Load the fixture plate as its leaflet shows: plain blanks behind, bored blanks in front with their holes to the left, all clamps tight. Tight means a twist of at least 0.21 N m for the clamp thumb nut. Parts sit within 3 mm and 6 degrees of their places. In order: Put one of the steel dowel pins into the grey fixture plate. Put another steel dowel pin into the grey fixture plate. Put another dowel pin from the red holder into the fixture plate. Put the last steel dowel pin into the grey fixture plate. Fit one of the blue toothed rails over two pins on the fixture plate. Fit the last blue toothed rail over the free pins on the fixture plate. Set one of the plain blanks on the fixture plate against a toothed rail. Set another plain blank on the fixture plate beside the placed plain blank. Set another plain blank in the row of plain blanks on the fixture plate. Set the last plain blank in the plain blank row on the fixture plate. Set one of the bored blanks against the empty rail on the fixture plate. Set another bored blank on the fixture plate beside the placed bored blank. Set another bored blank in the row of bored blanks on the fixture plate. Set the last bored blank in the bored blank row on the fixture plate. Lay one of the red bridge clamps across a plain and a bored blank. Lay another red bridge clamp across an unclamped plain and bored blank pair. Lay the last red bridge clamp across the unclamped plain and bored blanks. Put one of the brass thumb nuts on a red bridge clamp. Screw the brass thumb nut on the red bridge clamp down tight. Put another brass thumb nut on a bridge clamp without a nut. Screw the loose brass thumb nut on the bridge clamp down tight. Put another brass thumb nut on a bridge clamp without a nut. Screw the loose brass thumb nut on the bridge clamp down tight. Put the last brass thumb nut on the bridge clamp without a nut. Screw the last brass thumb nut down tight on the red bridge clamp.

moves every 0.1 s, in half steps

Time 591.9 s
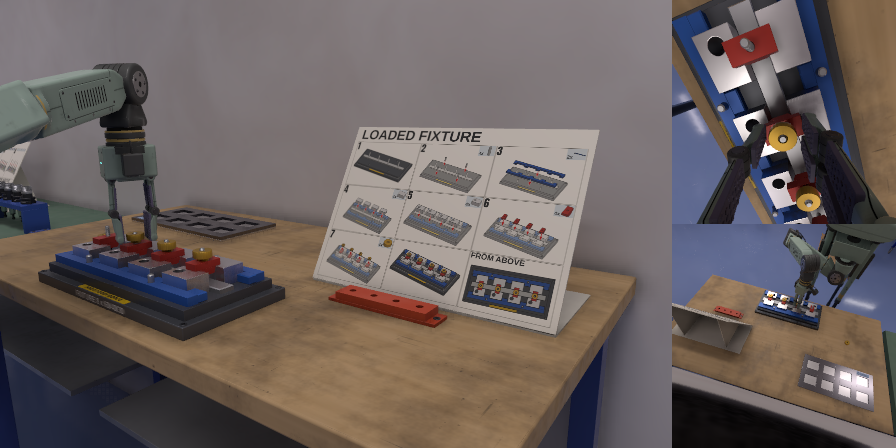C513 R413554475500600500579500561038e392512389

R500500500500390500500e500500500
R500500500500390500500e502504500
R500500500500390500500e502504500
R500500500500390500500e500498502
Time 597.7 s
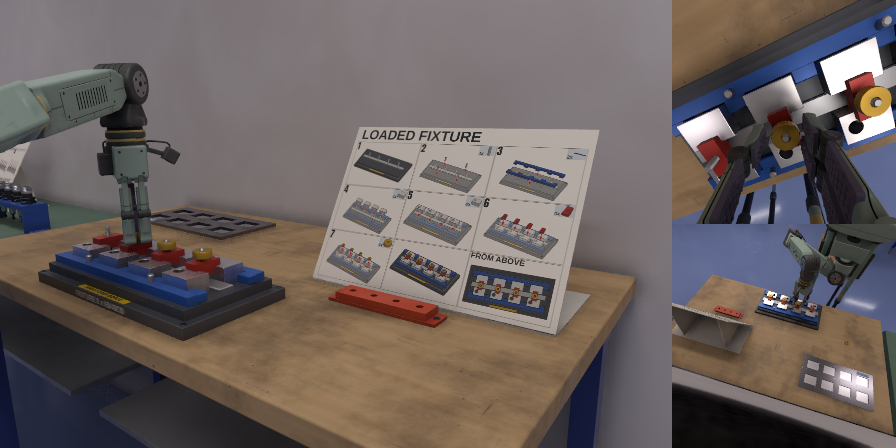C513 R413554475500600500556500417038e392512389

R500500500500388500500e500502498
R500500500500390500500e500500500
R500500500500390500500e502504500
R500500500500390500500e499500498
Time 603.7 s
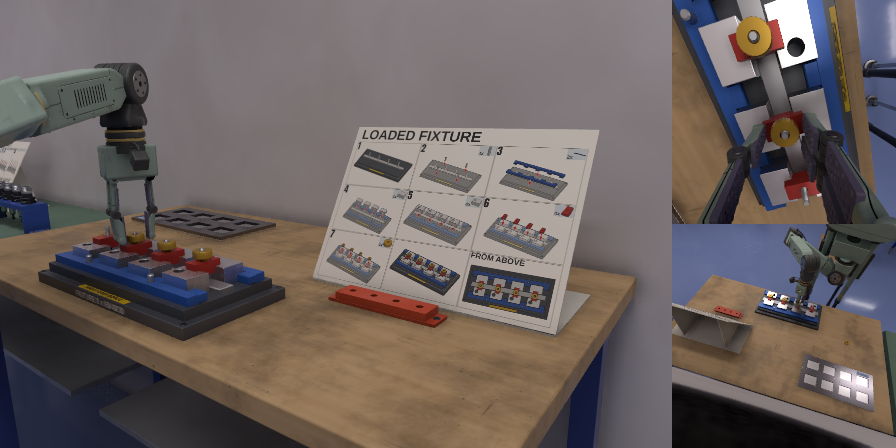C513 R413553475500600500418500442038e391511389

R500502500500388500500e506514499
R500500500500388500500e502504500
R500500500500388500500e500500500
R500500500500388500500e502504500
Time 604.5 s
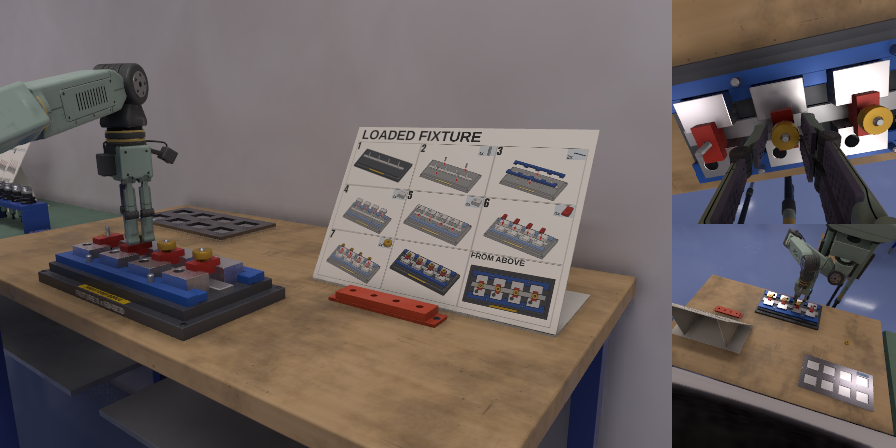C513 R413554475500600500572500431032e392512389

R500500500500434500500
R500500502500476500500
hold
hold
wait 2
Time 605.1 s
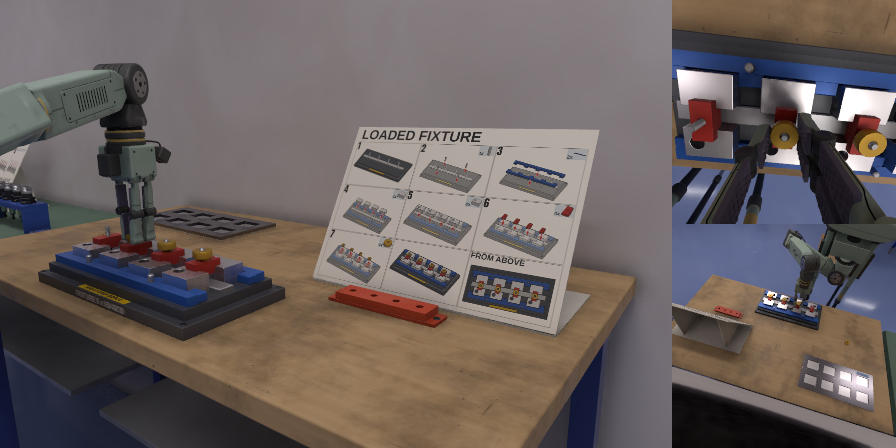C513 R413554475500600500584500446028e392513389

R500500502500546500500
R500500502500594498500
R500500502500614498500
R500500502502614499500e482472498
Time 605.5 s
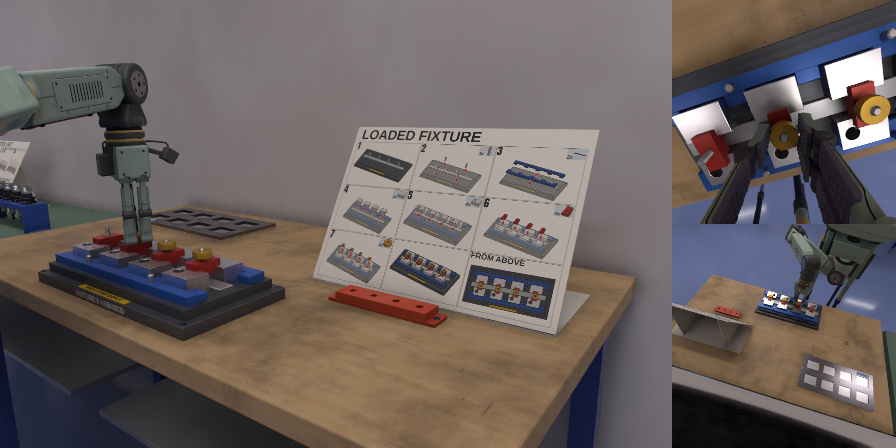C513 R413554475500600499547499412029e388505389

R500500502502618500500e498498500
R500500502500614500500e498494501
R500500502500614500500e500496502
R500500502500614500500e504506501
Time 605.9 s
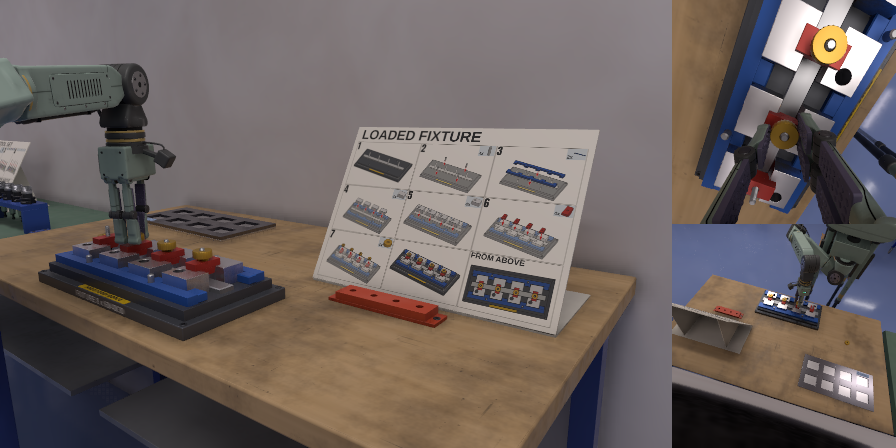C513 R413554475500600499465499406029e387504389

R500500502502614500500e500502500
R500500502500614498500e498498500
R500498502500618498500e502502500
R500498502502606500500e500500500
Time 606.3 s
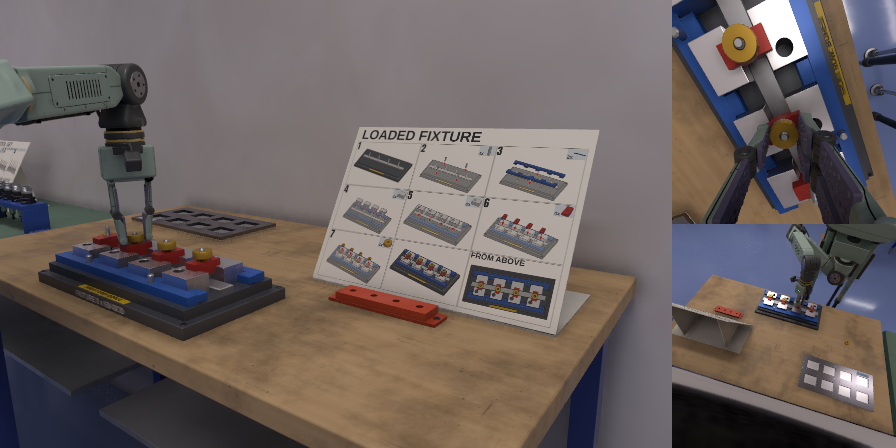C513 R413554475501600500411500454029e387504389

R500498502501572502500
R500500502500534500500
R500500502500510500500
hold
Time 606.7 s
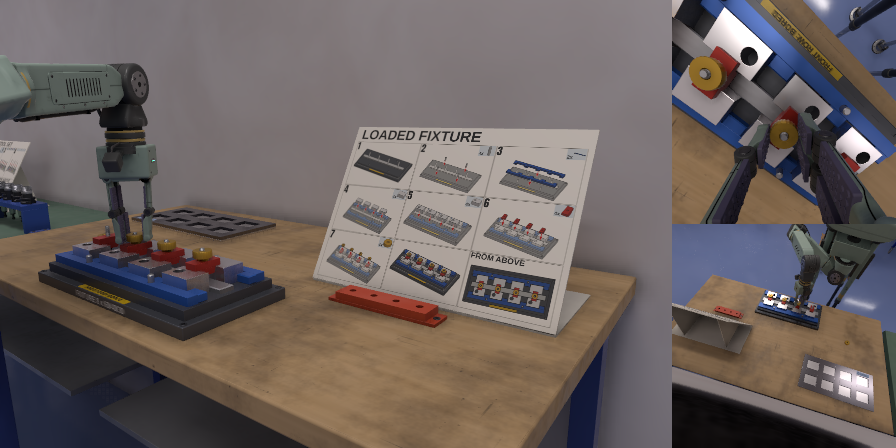C513 R413554475500600499400500496028e386502389

hold
R500500502502454500515e515530497
R500500502502408500510
R500500500500388500500
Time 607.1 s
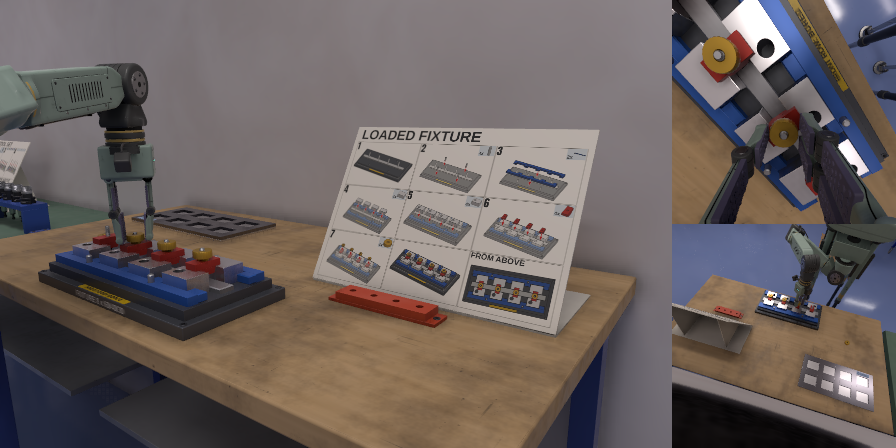C513 R413554475500600500407500464036e389508389

R500500500498386500500e519530505
R500500500498388500500e510514502
R500500500500390500500e502504500
R500500500500386500500e496494499
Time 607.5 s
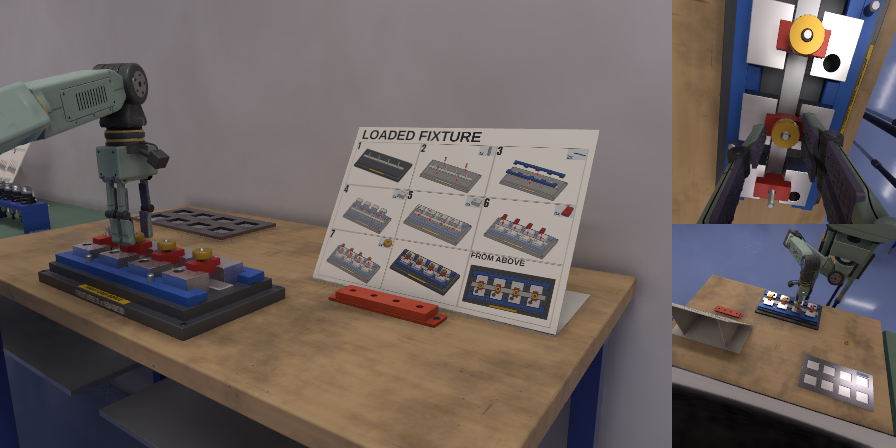C513 R413554475500600500463500407038e392513389

R500500500500386500500e498496500
R500500500500388500500e500500500
R500500500500388500461e504508501
R500500500500388500500e498498500
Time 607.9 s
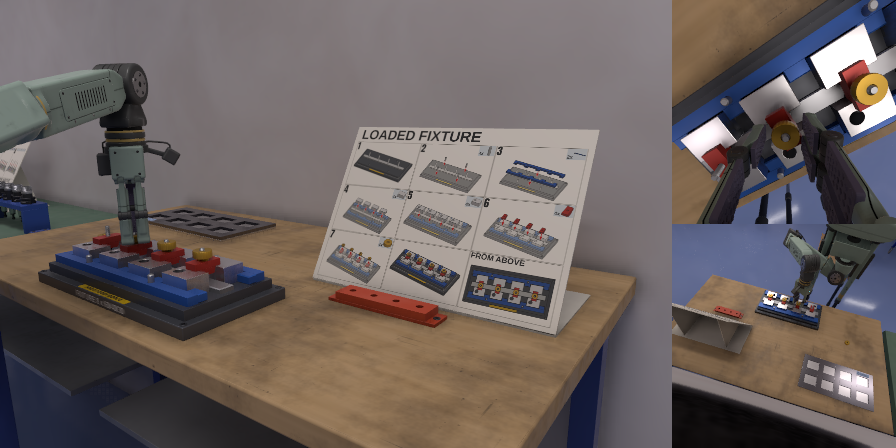C513 R413554475500600500543500410038e392513389

R500500500500392500500e502504500
R500500498500432500500
R500500502500472500500
R500500502
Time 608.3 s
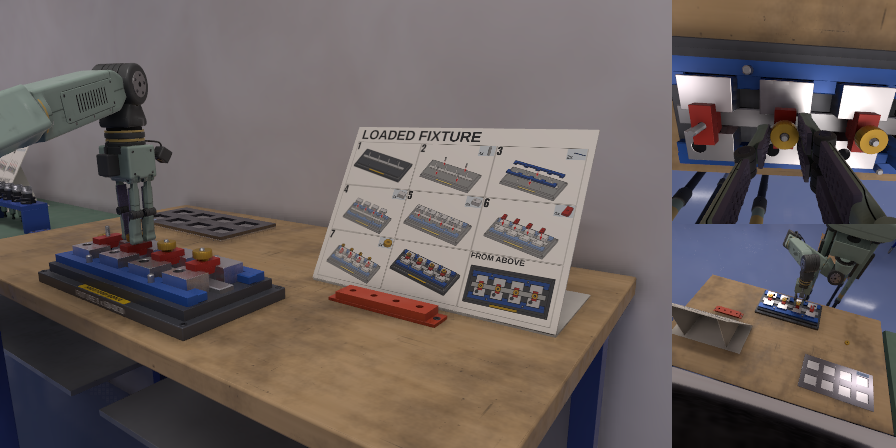C513 R413554475500600500582500443028e392514389

R500500502500500500500
hold
hold
R500500502500548500500
R500500502500594500500
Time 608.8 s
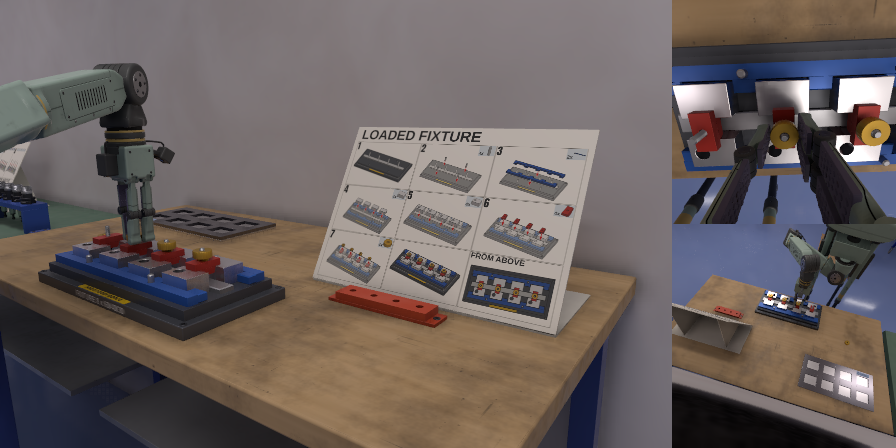C513 R413554475500600499568499427029e392512389

R500500502500616498500
R500500502502614500500e480470497
R500500502502618499500e488484499
R500500502502614499500e496496499
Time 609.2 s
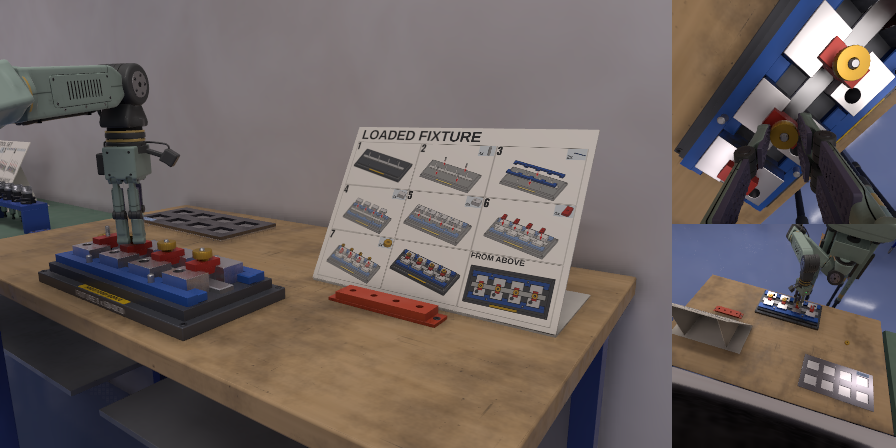C513 R413554475500600500493500400029e387504389

R500500502500616500500e504504501
R500500502502616500500e501502502
R500500502502614500500e498498500
R500500502500616500500e502504500
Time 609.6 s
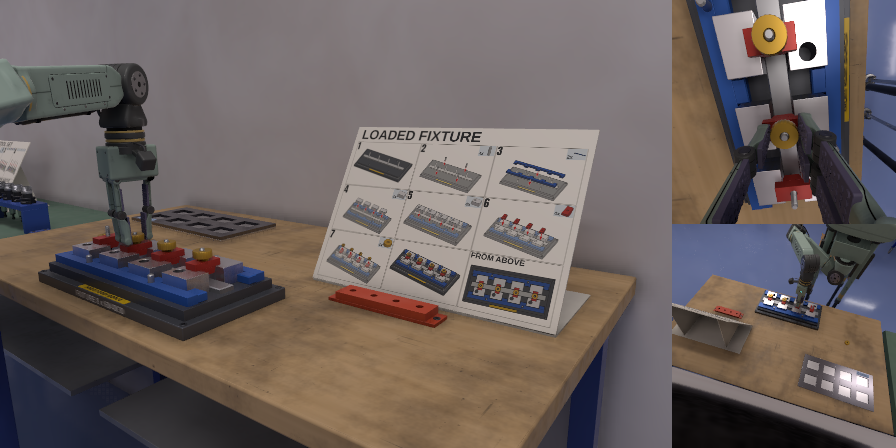C513 R413554475500600500421500438029e387504389

R500500502500614500500e500498502
R499500504500610500500e500496502
R500498502500574500500e500498500
R500498502502532500500
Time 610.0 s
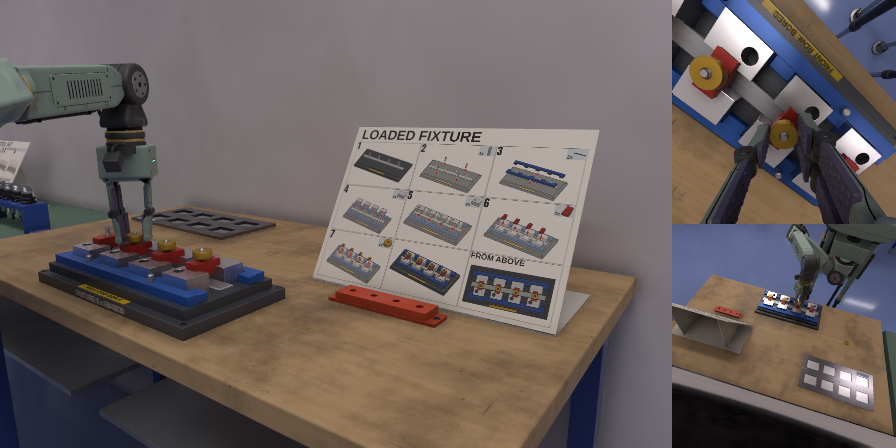C513 R413554475500600499400500497029e387504389

hold
hold
R500500502500504500500
hold
